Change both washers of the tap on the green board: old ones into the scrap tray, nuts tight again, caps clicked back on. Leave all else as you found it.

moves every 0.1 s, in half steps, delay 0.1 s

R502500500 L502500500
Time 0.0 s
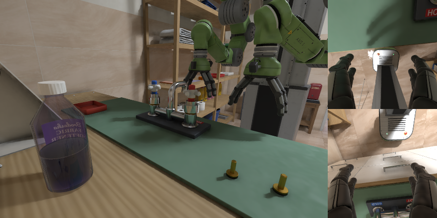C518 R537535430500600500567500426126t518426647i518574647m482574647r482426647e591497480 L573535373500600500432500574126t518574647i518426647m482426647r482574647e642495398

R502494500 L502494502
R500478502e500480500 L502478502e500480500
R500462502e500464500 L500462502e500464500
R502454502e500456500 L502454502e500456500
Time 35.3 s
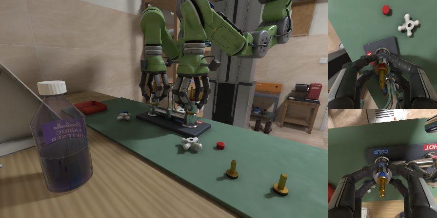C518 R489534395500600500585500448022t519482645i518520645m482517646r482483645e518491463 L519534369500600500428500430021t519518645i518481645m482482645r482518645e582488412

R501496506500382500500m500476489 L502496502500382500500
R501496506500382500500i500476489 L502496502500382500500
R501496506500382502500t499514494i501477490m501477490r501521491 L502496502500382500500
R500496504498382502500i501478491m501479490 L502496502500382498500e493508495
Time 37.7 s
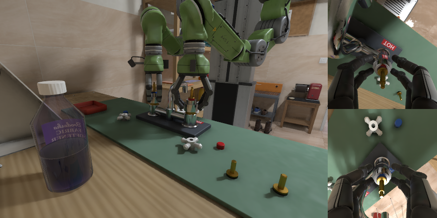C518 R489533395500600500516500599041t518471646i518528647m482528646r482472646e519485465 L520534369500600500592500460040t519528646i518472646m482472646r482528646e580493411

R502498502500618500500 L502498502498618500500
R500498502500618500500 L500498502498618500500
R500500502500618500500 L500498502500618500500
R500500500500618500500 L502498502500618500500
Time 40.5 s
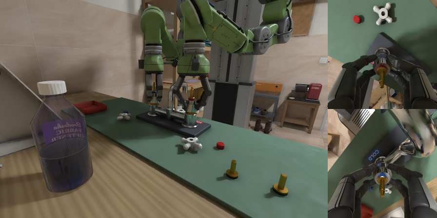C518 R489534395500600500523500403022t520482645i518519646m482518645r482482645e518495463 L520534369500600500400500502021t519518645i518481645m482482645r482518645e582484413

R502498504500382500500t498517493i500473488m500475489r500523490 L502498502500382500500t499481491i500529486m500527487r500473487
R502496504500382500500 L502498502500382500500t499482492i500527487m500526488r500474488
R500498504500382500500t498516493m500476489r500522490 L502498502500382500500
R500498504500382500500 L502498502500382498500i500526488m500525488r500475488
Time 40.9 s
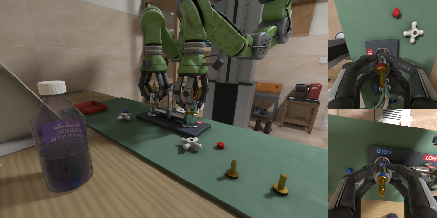C518 R489533395500600500595500468022t519482645i518519646m482518645r482482645e518490464 L519533369499600500446500416021t519518645i518481645m482482645r482518645e581490412

R500498504500382502500i501474489m501477489r501521491 L502498502500382500500
R500498504500382502500 L502498502500382500500
R500496504500382500500 L502498504500382500500m500525489r500476489
R498498504500384500500e498490500 L502498504500382500500e496504497
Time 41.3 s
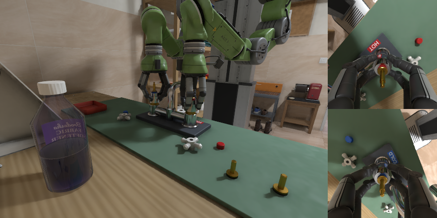C518 R489533395500600500589500545022t519482645i518519646m482518645r482482645e519487464 L519533369500600500521500402021t519518645i518481645m482482645r482518645e580493412

R498498504500382500500e498500498 L502498504502382500500t499483493e498494498
R498498504498382500500e498504496 L502498504502382500500i501526489e500496498
R498498504498382500500 L502498504500382500500
R498498504498382502500e500496500 L502498504500382500500i501525489m501524489e500502498
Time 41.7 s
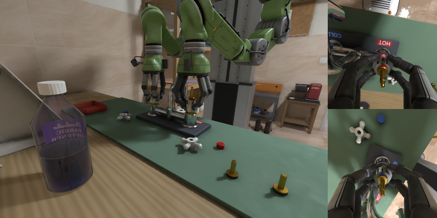C518 R489533395501600500510500599022t519481645i518519646m482518645r482482645e519485465 L520533369500600500594500466021t519518645i518481645m482482645r482518645e580494411

R498498502500382502500i501474488m501476489r501522490e500502500 L502498504500382500500e500494500
R498498502500382500500e498504496 L500498504500382500500i501525489m501524489r501477490e500494500
R500498502500382500500t499509497i500486495m500487496r500512496 L500498504500382500500t499492497i500513496m500513496r500488496
R500498502500382500500t500501500i500499500m500499500r500501500 L500498504500382500500t500500499i500500501m500501500r500499500
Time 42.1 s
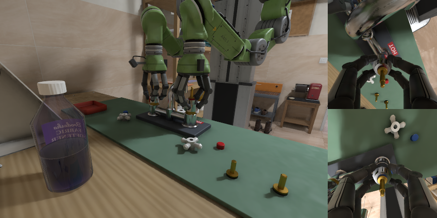C518 R489533395500600500436500577022t519481645i518519645m482517645r482482645e519486465 L520533369500600500590500543021t519518645i518481645m482482645r482518645e580493411

R500498502500408500500t500499500i500501500m500501500r500499500 L500498504500410500500t500501500i500499500m500499500r500501500
R500498502500456500500t500499500i500501500m500501500r500499500 L500500504500458500500t500501500i500499500m500499500r500501500
R500500502500516500500t500498500i500501500m500502500r500499500 L500500502500516500500t500501500i500499499m500499499r500501499
R500500502500574500500t500498500i500502500m500502500r500498500 L500498502500574500500t500502500i500498500m500498500r500502500
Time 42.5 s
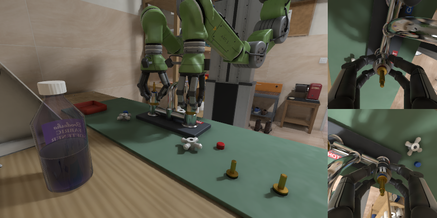C518 R489533395500600500403500524027t520479646i518522646m482520646r482480645e519483465 L520533369500600500547500588026t520520645i518478646m482479646r482520645e579496411

R500498502500608500500t499494500i500505500m500507500r500494500 L502498502500608500500t499507500i500495500m500494500r500506500
R500498502498618500500t499493500i500506500m500507500r500493500 L502498502500618500500t499508501i500494501m500494501r500507501
R502498502500618500500i500504500r500494500 L500500502500618500500t499505501i500495500r500506501
R502498502500618500500t499499501r500497501 L500498502500616500500r500503501
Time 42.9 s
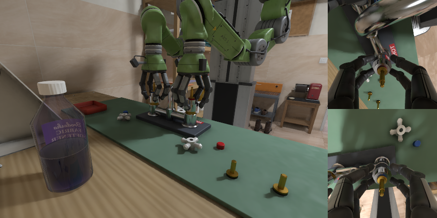C518 R489533395500600500451500587039t519472646i518527646m482526646r482474646e519487464 L520533369500600500597500526038t519527646i518473646m482473646r482527646e580492411

R502500500500618500500m500501501 L502498502500618500500i500499500
R502500502500618500500t500501500 L502498500500618500500
R500498502500616500500 L502500502500618500500
R500498502500618500500 L502498502500618500500
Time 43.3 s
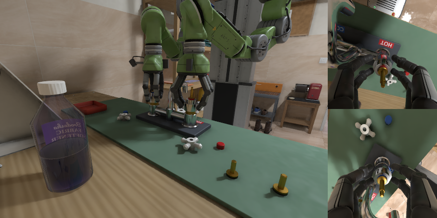C518 R489533395500600500538500592040t518472647i518528646m482528647r482471647e518492464 L520533369500600500580500440041t518528647i518471646m482472647r482529647e581489412

R502500502502618500500 L502498502500616500500
R502500502502616500500 L500498502500616500500
R500498500500616500500 L500500502500618500500
R500498502500618500500 L500498502500618502500
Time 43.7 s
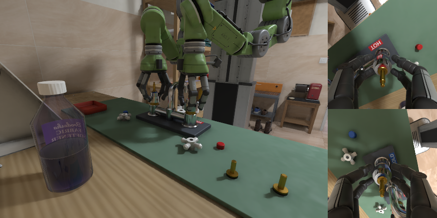C518 R489533395500600500596500528040t519472646i518528646m482528647r482472647e518495462 L520533369500600500504500400040t518528647i518471646m482472647r482529647e582485412

R502498502500618500500 L502498502500618502500
R502498502500618500500 L502500502498618500500
R500500502500618500500 L502498502498618500500
R500500502500618500500 L502498502500618500500
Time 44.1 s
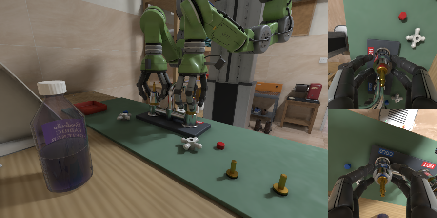C518 R489533395500600500587500451040t519472646i518528646m482528647r482472647e518498461 L520533369500600500431500427040t518528647i518471646m482472647r482529647e582482413

R502498502500618500500 L502498502500618500500
R502498502500616500500 L500498502500618500500e500492500
R500498502500616500500 L500500502500618500500e498502498
R500498502500618500500 L502500502500618500500
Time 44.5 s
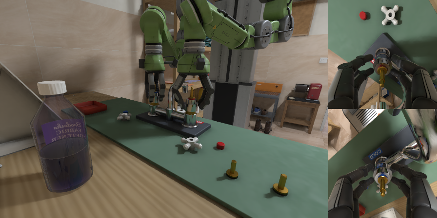C518 R489533395500600500506500400040t519472646i518528646m482528647r482472647e517498461 L520533369500600500402500520040t518528647i518471646m482472647r482529647e582479413

R502498502500618500500t500505500i500495500m500494500r500506500 L502498502500618502500t500495500i500505500m500506500r500494500e500502500
R502500502500618500500t500511500i500490500m500489500r500511500 L502498502500618502500t500489500i500511500m500511500r500489500
R502498502498592500500t500504499i500495499m500494498r500506499 L502498502500590500500t500496499i500506499m500506499r500494499
R500498502498544500500t500512496i500482494m500481493r500518494 L500498502500542500500t500487496i500519494m500519494r500481494
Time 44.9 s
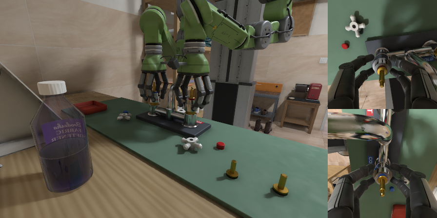C518 R489533395500600501433500426031t519477646i518524646m482524647r482476647e517498461 L520533369500600500445500583032t518523647i518476647m482476647r482524647e583479413

R500498502t500520491i500470486m500470485r500529486 Lt500480491i500530486m500529486r500471486
Ri500472488m500473488r500527488 Lt500481493i500526489m500526489r500475489
Rm500475489 Lt499483493
Rt499520491i500471486m500472487r500529486 Lt499483492i500526488m500526488r500475488
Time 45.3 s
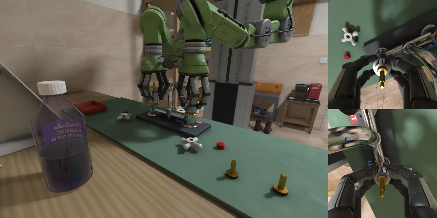C518 R489533395500600500420500440022t519481645i518519645m482518645r482481645e517499461 L520533369500600500461500592021t519518645i518481645m482482645r482518645e583478413

Rt499522489i500467483m500469484r500532483 Lt499485493i500524489m500524489r500476489
R502494502t499524489i500466482m500467483r500533482
Lr500477490
Rt499523489 Lt499483493i500526489m500526488r500475489
Lt499481491i500529486m500530485r500471486
Lt499478489i500533483m500533482r500468483
R502494502500492500500 L502496502500492500500t499477489i500534482m500535481r500466482
R502494504500450500500 L502496502500450500500
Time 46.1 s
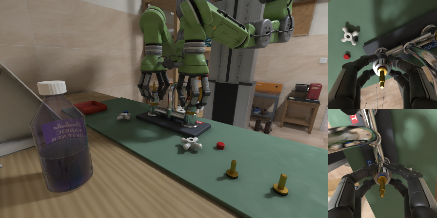C518 R489533395500600500420500440021t519482645i518519645m482517645r482482645e517499461 L520533369500600500461500592021t519518645i518481645m482482645r482518645e583478413

R502494504500406500500t499517492i500473487m500475488r500525488 L500496502500406500500t499480491i500531485m500531484r500470485
R502494502500386500500t499516493i500474488m500476489r500524489 L500496504498386500500t499484493i500525489m500525488r500475489
R502494502500382500500t499519492i500470486m500473487r500528487 L502496502498382500500t499481491i500529486m500529485r500471486
R502494504500382500500t499522490i500467483m501469484r501531484 L502496502500382500500t499478489i501532483m501532482r501468483
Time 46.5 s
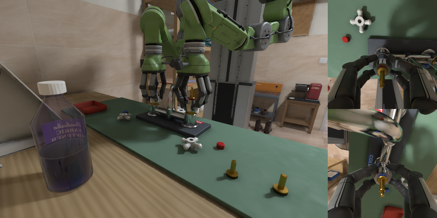C518 R489533395500600500478500402022t520482645i518519645m482517645r482482645e518496462 L520533369500600500411500545021t519518645i518481645m482482645r482518645e583482413

R502494504500382500500t498523489i501465481m501467483r501533482 L502496502500382500500t499477489i501534482m501534481r501466482
R502494504500382500500 L502496502500382500500i501534482m501534481
R502494504500382500500i501465481 L502496502500382500500i501534482m501534481
R502494504500382500500 L502496502500382500500i501534482m501534481r501467482
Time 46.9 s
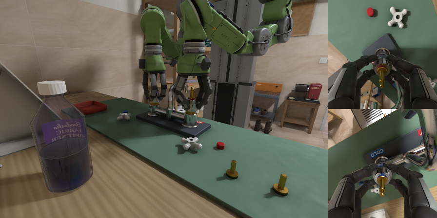C518 R489533395500600500563500422021t519482645i518519645m482518645r482482645e518492463 L520533369500600500409500458020t520517645i518482645m482482645r482518645e582486412

R502494504500382500500 L502496502500382500500
R502494504500382500500 L502496502500382500500
R500494504500382500500 L502496502500382500500
R500496504500382500500 L502496502500382500500
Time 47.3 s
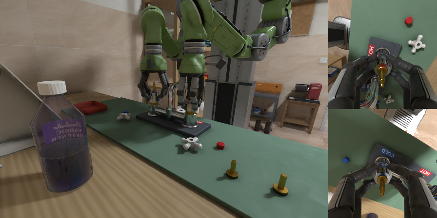C518 R489533395500600500600500490021t519482645i518519645m482517645r482482645e519489464 L519533369500600500466500406020t520517645i518482645m482482645r482518645e581490412

R500496504500382502500 L502496502500382500500
R500494504500382502500 L502496502500382500500
R500494504500382500500e500490498 L502496504500382500500e496502497
R500496504500382500500e498500496 L502498504500382500500e498494498
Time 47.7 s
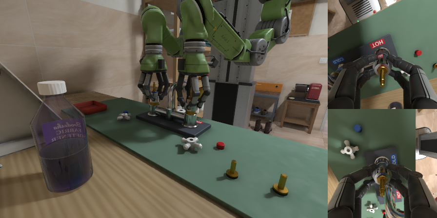C518 R489533395500600500561500579021t519482645i518519645m482517645r482482645e519485465 L520533369499600500562500421020t520517645i518481645m482482645r482518645e580494411

R500498504500384500500e500504498 L502498502500382500500e498494498
R500496502500386500500e498504498 L502498502502386500500t498478489i501534482m501534482r501466482e498496498
R500496502500394500500 L502496504502394500500i501534482m501534482r501466482
R502494502500420500500 L500492504500420500500i501534482m501534481r501466482
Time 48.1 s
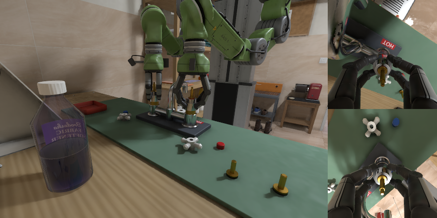C518 R489532395500600500478500598021t519482645i518519645m482517645r482482645e519485465 L520533369500600500600500497020t520517645i518482645m482482645r482518645e580493411

R502490504500450500500 L500490502500450500500i501534482m501534481r501467482
R502490504498476500500i501465481m501468483r501533482 L502492502500476500500i501534482m501534481r501466482
R500496502498492500500i501465481m501468483r501533482 Li502534482m502534481r502466482
R500498502t499517493i501472487m501475489r501525488e500458504 Lt498483493i502526488m502527488r502474488e504486503
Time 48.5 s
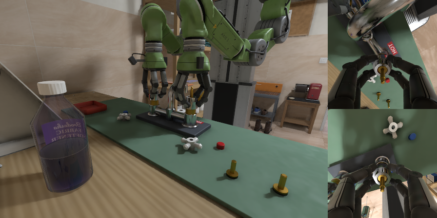C518 R489531395500600500448500585021t519482645i518519645m482517645r482482645e519483465 L520532369500600500595500530020t520517645i518482645m482482645r482518645e580494411

Rt499515494i501475489m501478491r501522490 Lt498485494i502523490m502524490r502477490
Rt499516493i501473487m501476489r501524489 Li502524489m502524489r502477490
R502498502t498515494i501475489m502478491r501523490 Li502524490m502524489r502477490
Ri502475489m502478491r502523490 Li502524490m502524489r502477490
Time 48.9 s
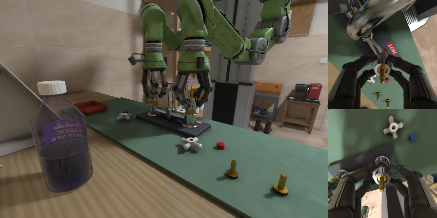C518 R489531395500600500448500585021t519482645i518519645m482518645r482482645e519478466 L520532369500600500596500530021t519518645i518481645m482482645r482518645e580493411

Ri502475489m502478491r502523490 Li502523490m502524489r502476490
Ri502475489m502478491r502523490 Li502524490m502524489r502477490
R502500502i502475489m502478491r502523490 Li502524490m502524489r502477490
Ri502475489m502478491r502523490 Li502524489m502524489r502476489
Ri502475489m502478491r502523490 Li502524489m502524489r502476489
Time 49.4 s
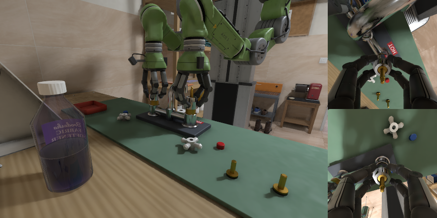C518 R489532395500600500448500585022t519481645i518519645m482518646r482482645e519478466 L520532369500600500596500530021t519518645i518481645m482482645r482518645e580493411

Ri502475488m502478490r502523489 Li502524489m502524489r502476489
R500498502i502475488m502478490r502523489 Li502524490m502524489r502476490
R500490502i502475489m502478491r502523490 L502490502i502524490m502524489r502476490
R500476502500498500500i502475489m502478491r502523490 L502476502500504500500i502524489m502524489r502476489
R502454502500496500500i502475489m502478491r502523490 L500454502500506500500i502524489m502524489r502476489
R502426502t499517492i502473487m502476489r502524488 L500426502500506500500i502524489m502524489r502476489
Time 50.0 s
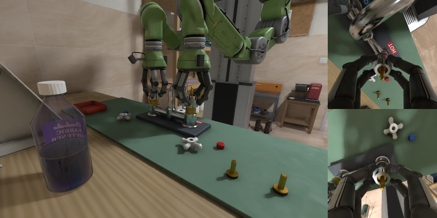C518 R489528395500600500447500585022t519481645i518519645m482518646r482482645e519476465 L520528369500600500596500528021t519518645i518481645m482482645r482518645e579490411

R500418504500496500500t499520491i502470485m502472487r502528486e492488483 L504416502500506500500t498482492i502527487m502528486r502473487
R497428508t499522489i502467482m502469484r502531483 L510428499500506500500t498479490i502531484m502531483r502469484
R482452520502496500500t499523488i502465480m502467482r502533482 L524452485500506500500t499477489i502534482m502534481r502466482
R460478539502496500500i502465480m502468482r502533482e487504508 L544478464500506500500i502534481m502534481r502466481
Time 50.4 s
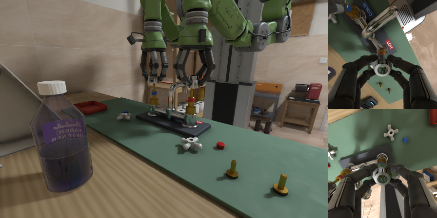C518 R488513396500600499445501583021t519482645i518519645m482518645r482482645e518471465 L521513368499600500597501523020t519518645i518482645m482482645r482518645e580477410

R442496555t498522489i502465480m502468483r502533482e484520518 L562496450i502533482m502534482r502466482
R429502565500496500500i502465480m502468483r502533482e483514524 L575502440500504498500i502533482m502534482r502466482
R426502569i502465480m502468483r502533482e483504524 L581502438500506498500t498477489i502533482m502534482r502466482
R426506571502496500500i502465480m502468483r502533482e483504522 L581506440500506500500i502533482m502534482r502466482e529490488
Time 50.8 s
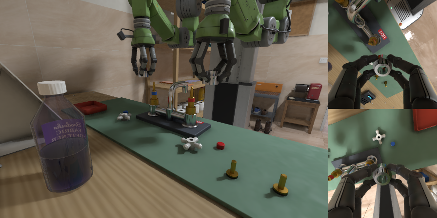C518 R474512408500600499442501582021t519482645i518519645m482517645r482482645e515474470 L535512357500600500598500520020t520518645i518482645m482482645r482518645e587476408

R428516569i502465480m502468483r502533482e482506520 L577516440498506500500i502533482m502534482r502466482
R433532565500496502500i502465480m502468483r502533482 L574532443498506498500i502533482m502534482r502466482
R444556553i502465480m502468483r502533482e493516511 L561556452500506498500i502533482m502534482r502466482e517528488
R462576535502496502500i502465480m502468483r502533482e497504508 L541576469500506498500i502533482m502534482r502466482e514538496
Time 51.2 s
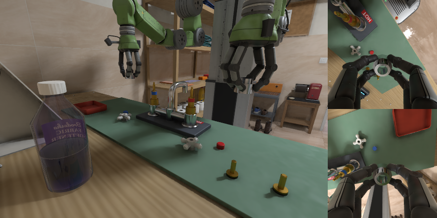C518 R459517422500600499440501580021t519482645i518519645m482517645r482482645e511477475 L552517344499600500599500515020t519518645i518482645m482482645r482518645e592479405

R480594521i502465480m502468483r502533482e501498506 L522592483498506498500i503533482m502534482r503466482e510550503
R495600509498498502500i502465480m502468483r502533482 L509598495498504500500i503533482m503534482r503466482
R502592504498496502500i502465480m502468483r502533482 L502594502498504500500i503533482m503534482r503466482
R504580502i502465480m502468483r502533482 L500580504498506500500i503533482m503534482r503466482
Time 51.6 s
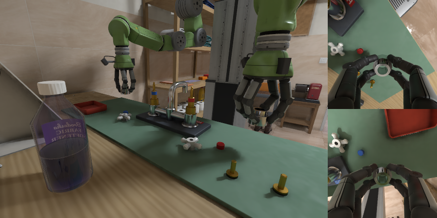C518 R454535426501600500438500579021t519482645i518519645m482517645r482482645e512479476 L556535340500600501599500511020t519518645i518482645m482482645r482518645e593487406

R502560500498498502500i502465480m502468483r502533482 L500560504i503533482m503534482r503466482
R502538502i502465480m502468483r502533482 L498538504i503533482m503534482r503466482
R502518502i502465480m502468483r502533482 L498518502i503533482m503534482r503466482
R504506502i502465480m502468483r502533482 L500506502i503533482m503534482r503466482
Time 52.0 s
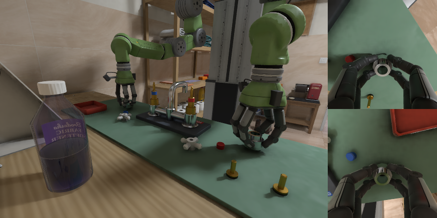C518 R454550426501600500437500578021t519482645i518519645m482517645r482482645e513485477 L556550340500600501600500509020t519518645i518482645m482482645r482518645e594494407

Ri502465480m502468483r502533482 Li503533482m503534482r503466482
Ri502465480m502468483r502533482 Li503533482m503534482r503466482
Ri502465480m502468483r502533482 Li503533482m503534482r503466482
R500500500t499512495i501481492m501483493r501518493 L502500502500502500500t499488495i502518493m502518493r502482493
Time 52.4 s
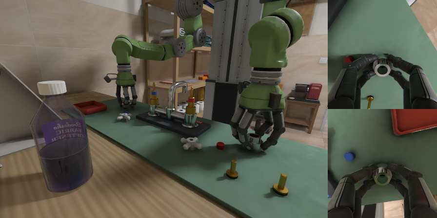C518 R455550426500600500437500578021t519482645i518519645m482517645r482482645e513485477 L556550340500600500600500509020t519518645i518482645m482482645r482518645e594494407

R500500500500502500500t500501500i500499500m500499500r500501500 Lt500499500i500501500m500501500r500499500
Rt500499500i500501500m500501500r500499500 L502500502500502500500t500501500i500499500m500499500r500501500
R502500502t500499500i500501500m500501500r500499500 Lt500502500i500499500m500499500r500501500
Rt500498500i500501500m500501500r500499500 Lt500502500i500499500m500499500r500501500
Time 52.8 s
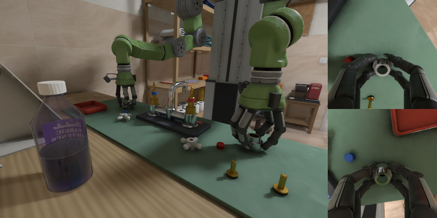C518 R455550426500600500438500578026t520479645i518521646m482520646r482480646e512485477 L556550340500600500600500507026t520520646i518479646m482479646r482521646e594494407

Rt500498500i500502500m500502500r500498500 Lt500502500i500499500m500498500r500502500
Rt500497500i500503500m500503500r500497500 Lt499506500i500495500m500494500r500506500
Rt499497499m500503499r500497499 Lt499507500i500493500m500493500r500507500
R502490502t500498500i500502500m500502500 L500490502500506500500t499505501i500494501r500505501
R502474502500496500500t500501500r500499500 L500474502500516500500i500497501
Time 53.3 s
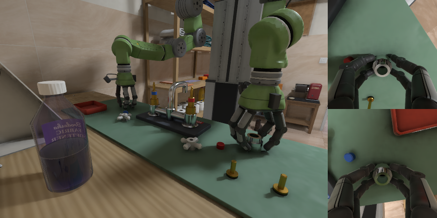C518 R455550426500600500438500578033t519476645i518525646m482523645r482477645e513485477 L556550340500600500600500506039t519527646i518473646m482473646r482527646e594494407

R500450502500494500500t500501500i500500499 L502448502500524500500m500500501
R500422502500494500500t500500501i500501500m500502500r500498501e498482496 L502422502500526502500i500501500e498482496
R504404500500494500500t499498501m500503501r500498501 L498404502500526500500
R508398497500492500500t499497501i500502501r500497501e491480489 L495398505500524500500
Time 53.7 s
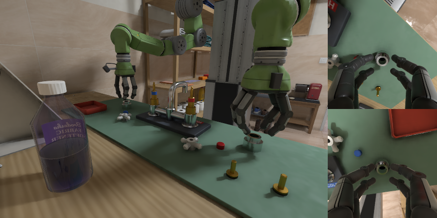C518 R455534426500600500434500575034t519476646i518525645m482525646r482475646e513481477 L556535340500600500599500487039t519528647i518472647m482473647r482528647e593489406

R519402488500492500500i500502501 L482402514500524500500
R539416473502494498500t500498500m500501500 L461416529502526498500
R559438459502494498500m500501500e506486479 L441436541502526498500
R574464447500494500500e511502478 L426462551500526500500
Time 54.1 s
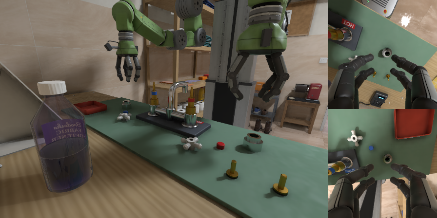C518 R461517422500600500431500572037t518473646i518527646m482527647r482473646e513476475 L549518344500600500596500470039t519528647i518473647m482473647r482528647e591479406

R581484440500494498500e515500478 L416484557500526500500
R585494439502494498500e515498478 L414494559500524500500
R583500440500494498500e515504474 L416498559502524502500e480498502
R581500440500494498500e515504472 L418498556502526502500e464490504
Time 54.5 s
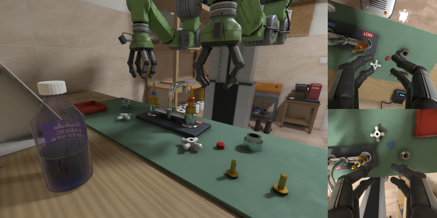C518 R481515407500600500427499568038t518473646i518527646m482527647r482473646e518477470 L529514358500600500587499451039t519528647i518473647m482473647r482528647e583475408

R570498449500494500500 L431498549500526502500
R548500468498494500500 L452500536500524502500
R528500482498496498500 L474500521500518502500
L491498509500510502500
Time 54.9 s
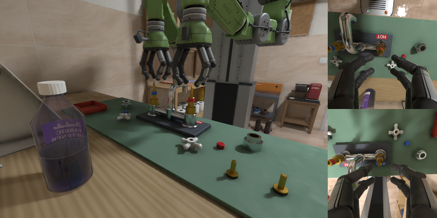C518 R492515398499600500424499565038t518473646i518527646m482527647r482473646e520477466 L517514366500600500577499436039t519528647i518473647m482473647r482528647e577474409

R504498502
hold
hold
R500514502t500504500i500496500m500495500r500504500 L502516500t500495500i500505500m500505500r500495500
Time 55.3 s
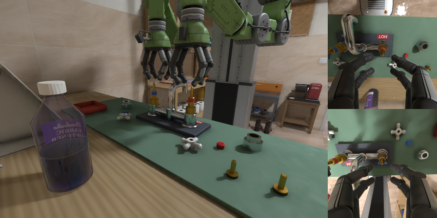C518 R492514398500600500424500565038t518473646i518527646m482527647r482473646e520477466 L517514366500600500576500435039t519528647i518473647m482473647r482528647e577474409

R500532502500498500500 L502534500500498500500t500494499i500508498m500508498r500492498
R500552504m500496500r500504500 L502552500t500498500i500502500m500502500r500498500
R502562502t500503500i500494499m500494499r500506499e503526512 L500560502t500496500i500504500m500504500r500496500e504528503
R502550502t500501500i500499500m500498500r500502500 L500550502t500491501i500508501m500508501r500492501
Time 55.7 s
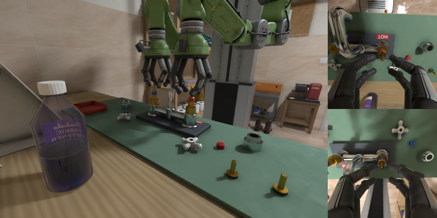C518 R492525398500600501423500564029t518477646i518523646m482522646r482478646e520483467 L517525366500600500577500436030t519523646i518477646m482478646r482523646e578480409

R502530502t500506500i500494500m500493500r500506500 L502530504t500488500i500511500m500512500r500489500
R502514504t500511501i500490501m500490501r500510501 L502514502t500496499i500504499m500504499r500495499
Ri500489500m500493500 Lt500493496i500511495m500511495r500489495
Rt500501500i500495500m500495500r500505500 Lt500486493i500521490m500519490r500481491
